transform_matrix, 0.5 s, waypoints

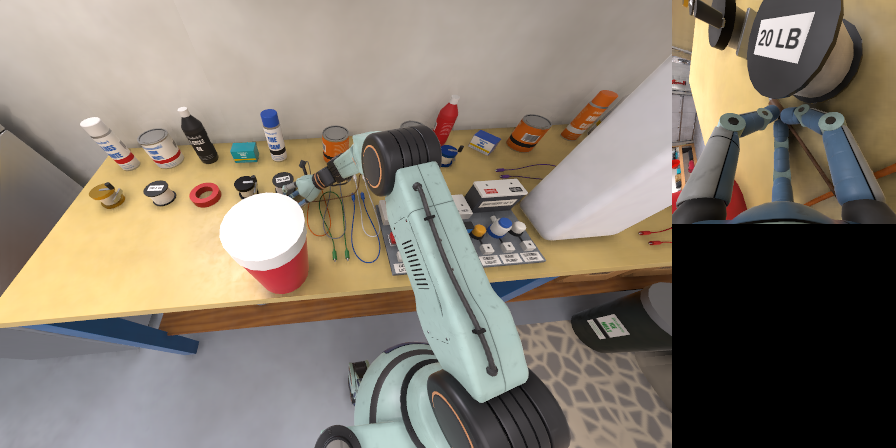R 600 336 12, 7 79 -61, -5 -61 -79, 4, tips 0 -15 148, 8 0 142, -7 0 142. Base. Head -5 55. Camera 41 204 639, 57 -5 -82, -9 -100 0
matrix: 0.997 -0.051 0.065 0.600 -0.083 -0.612 0.786 0.336 0.000 -0.789 -0.614 0.012; gripper: 0.004; thumb: 0.000 -0.015 0.148; index: 0.008 0.000 0.142; middle: -0.007 0.000 0.142
base: 0.000 0.000 0.000
head: -0.086 0.958

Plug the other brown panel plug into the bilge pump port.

matrix: 0.996 -0.052 0.066 0.574 -0.084 -0.661 0.746 0.320 0.005 -0.749 -0.663 0.051; gripper: 0.000; thumb: 0.000 -0.008 0.145; index: -0.007 -0.004 0.132; middle: 0.008 -0.004 0.132
